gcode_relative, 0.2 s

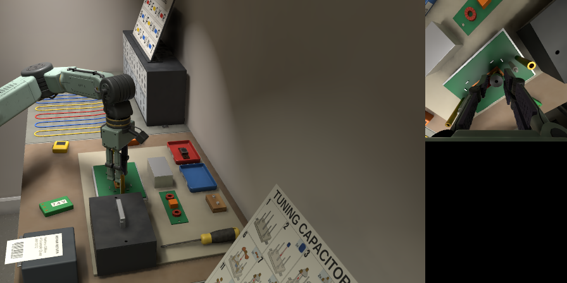R 609 6 94, 0 0 -100, -64 -76 0, 31. Base. Camera 473 -1078 750, 31 84 -45, 95 -31 7

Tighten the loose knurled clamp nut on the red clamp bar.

G91 G1 X0.0 Y-0.1 Z0.8 A0.0 B0.0 C17.1 S31.0
